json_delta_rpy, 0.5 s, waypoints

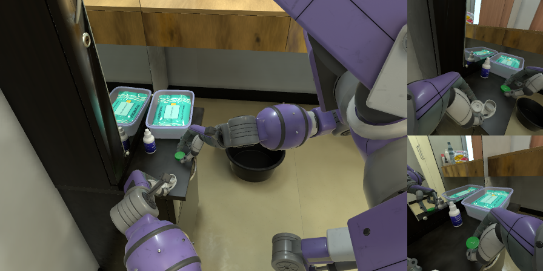R 471 -285 14, 58 27 -76, 43 -90 1, 15, tips 16 26 124, 15 67 125, 7 45 63, -10 43 56. L 505 -167 15, -37 -53 -77, -82 57 0, 14, tips 16 -26 124, 15 -68 126, 7 -44 66, -10 -42 59. Camera 314 318 661, 11 -73 -68, -99 -13 -2

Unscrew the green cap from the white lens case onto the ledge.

{"right": {"position": {"x": 0.6, "y": 0.7, "z": 1.0}, "rotation": {"roll": 0.0, "pitch": 0.1, "yaw": -0.5}, "grip": 0.17, "thumb": {"thumb_x": 0.0, "thumb_y": -1.0, "thumb_z": 0.0}, "index": {"index_x": 0.1, "index_y": 1.1, "index_z": 0.1}, "ring": {"ring_x": 0.0, "ring_y": 0.0, "ring_z": -0.1}}, "left": {"position": {"x": 0.6, "y": 0.0, "z": -0.4}, "grip": 0.00, "thumb": {"thumb_x": 0.8, "thumb_y": -6.9, "thumb_z": -1.4}, "index": {"index_x": 1.3, "index_y": 6.5, "index_z": -1.9}, "middle": {"middle_x": 0.0, "middle_y": 0.0, "middle_z": -0.3}, "ring": {"ring_x": 0.0, "ring_y": 0.0, "ring_z": -0.4}}}
